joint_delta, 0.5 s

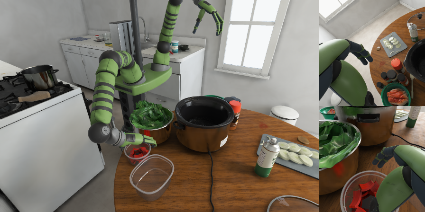R joints 45 53 -15 54 37 88 -93, 507 -647 838, -30 38 -88, 79 62 0, 118, tips 15 -36 136, 23 119 139, 6 119 139. L joints -48 29 -2 73 -42 68 53, 579 -97 1277, 0 0 -100, -100 0 0, 118, tips 15 27 141, 23 -110 144, 6 -110 144. Torso joints 454. Camera 977 -1070 1430, -52 68 -52, 81 59 -4

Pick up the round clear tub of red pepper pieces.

R509528505486501488490500t500499500i500500500m500500500
